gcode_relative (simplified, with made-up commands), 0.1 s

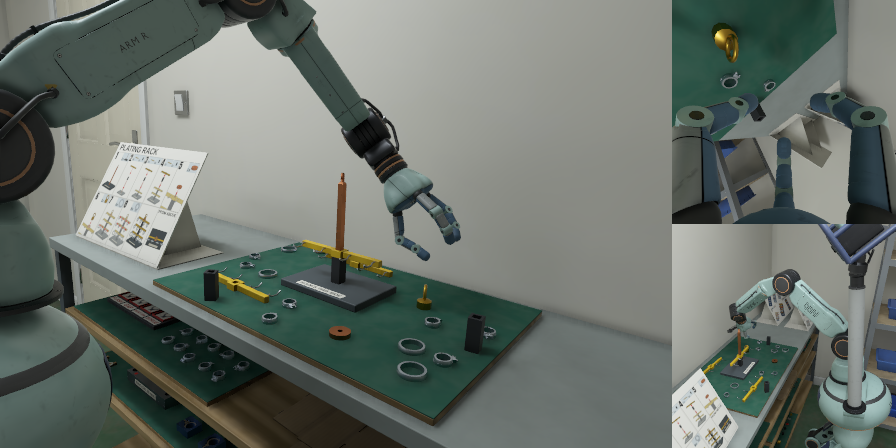R 575 -251 148, 8 -67 -74, 31 -68 66, 62, tips 0 -39 147, 34 20 146, -33 19 146. Base. Camera -156 -604 356, 75 62 -23, 64 -76 4

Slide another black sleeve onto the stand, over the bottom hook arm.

G91 G1 X-17.0 Y-21.6 Z-7.8 A-0.1 B-2.6 C-2.2 S62.2
